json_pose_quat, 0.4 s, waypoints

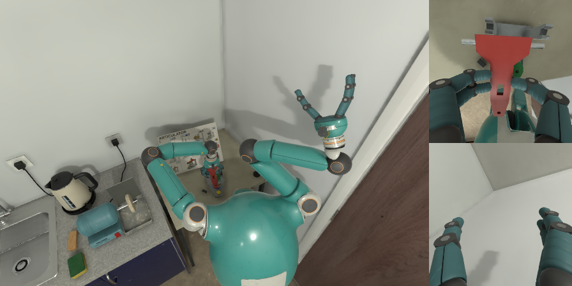R 129 -208 1682, 63 14 77, -56 -61 56, 126, tips 0 -75 146, 12 74 147, -12 74 147. L 386 124 988, 0 1 -100, 9 -100 -1, 29, tips 0 25 130, 12 -22 131, -12 -22 131. Base. Camera -383 168 2045, 69 -6 -72, -14 -99 -5
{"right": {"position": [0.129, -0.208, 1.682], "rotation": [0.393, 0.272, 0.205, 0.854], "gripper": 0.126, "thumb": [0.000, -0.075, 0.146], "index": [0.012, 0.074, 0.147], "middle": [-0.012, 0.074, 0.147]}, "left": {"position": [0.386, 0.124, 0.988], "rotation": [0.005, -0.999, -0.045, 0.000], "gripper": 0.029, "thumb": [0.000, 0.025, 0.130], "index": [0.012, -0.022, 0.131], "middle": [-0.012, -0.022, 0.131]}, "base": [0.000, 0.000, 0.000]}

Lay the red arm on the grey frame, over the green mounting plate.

{"right": {"position": [0.129, -0.207, 1.682], "rotation": [0.391, 0.274, 0.208, 0.854]}, "left": {"position": [0.393, 0.104, 0.982], "rotation": [0.004, -1.000, -0.027, 0.000], "gripper": 0.015, "thumb": [0.000, 0.016, 0.126], "index": [0.012, -0.015, 0.128], "middle": [-0.012, -0.015, 0.128]}}
